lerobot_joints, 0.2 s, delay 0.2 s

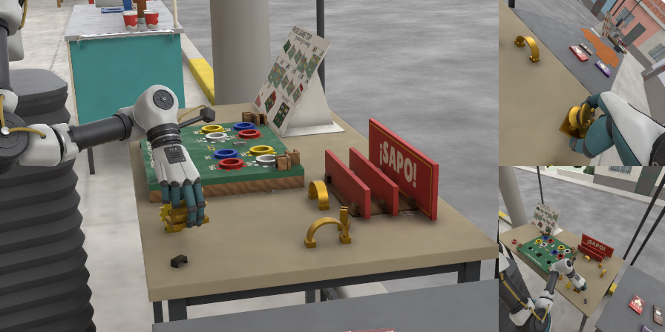R joints -21 38 117 -1 -102 104, 267 -475 62, 0 0 -100, -4 -100 0, 46, tips 15 17 124, 24 78 125, 6 78 125, -10 40 60, -21 41 54. Torso joints 424. Base. Camera -215 -1741 600, 42 85 -31, 89 -45 -4
{"j1.pos": -20.5, "j2.pos": 37.9, "j3.pos": 116.7, "j4.pos": -0.9, "j5.pos": -101.7, "j6.pos": 104.5, "grip.pos": 48, "thumb_x.pos": 15.5, "thumb_y.pos": 16.5, "thumb_z.pos": 124.4, "index_x.pos": 23.8, "index_y.pos": 78.0, "index_z.pos": 125.3, "middle_x.pos": 6.1, "middle_y.pos": 77.7, "middle_z.pos": 125.4, "ring_x.pos": -9.8, "ring_y.pos": 40.4, "ring_z.pos": 59.9, "little_x.pos": -21.0, "little_y.pos": 40.6, "little_z.pos": 54.2, "t1.pos": 424.1, "forward.pos": 0.0, "left.pos": 0.0, "turn_left.pos": 0.0}

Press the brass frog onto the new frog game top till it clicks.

{"j1.pos": -17.2, "j2.pos": 36.7, "j3.pos": 126.5, "j4.pos": -2.7, "j5.pos": -104.6, "j6.pos": 89.0, "grip.pos": 33, "thumb_x.pos": 17.4, "thumb_y.pos": 42.3, "thumb_z.pos": 118.2, "index_x.pos": 22.7, "index_y.pos": 64.4, "index_z.pos": 123.2, "middle_x.pos": 5.7, "middle_y.pos": 64.2, "middle_z.pos": 122.0, "ring_x.pos": -9.8, "ring_y.pos": 41.4, "ring_z.pos": 56.9, "little_x.pos": -21.4, "little_y.pos": 41.8, "little_z.pos": 51.3, "t1.pos": 424.2, "forward.pos": 0.0, "left.pos": 0.1, "turn_left.pos": 0.0}
